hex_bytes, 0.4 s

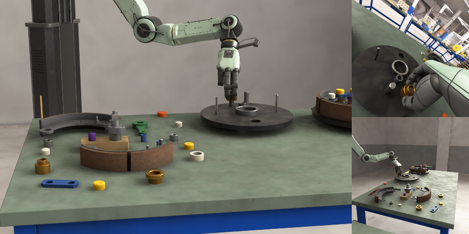R 205 438 1980, 0 100 0, -19 0 -98, 31, tips 20 30 149, 31 81 150, 8 81 150, -14 51 67. Base. Camera 1349, 0 26 97, 100 0 0

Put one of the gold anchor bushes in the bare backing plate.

8017FE880800800800DAE800800800800800800800800800800800800800800800
